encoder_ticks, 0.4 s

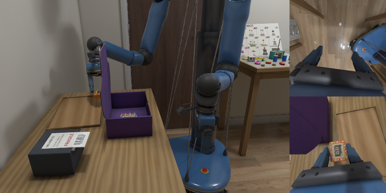R joints 6 16 101 33 -97 127, 583 -149 882, 32 51 -80, 84 -55 -2, 55. L joints 15 4 100 1 -102 119, 454 311 750, 3 0 -100, -72 -69 -2, 94. Torso joints 628. Base. Camera 1060 646 1211, -64 -67 -38, -72 70 -3
2120,2227,3193,2427,945,3497,55,2215,2091,3188,2055,887,3406,94,628,0,0,2048

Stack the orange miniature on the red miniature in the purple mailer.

2055,2099,3422,2416,883,3610,45,2215,2091,3187,2055,888,3406,94,628,0,0,2048
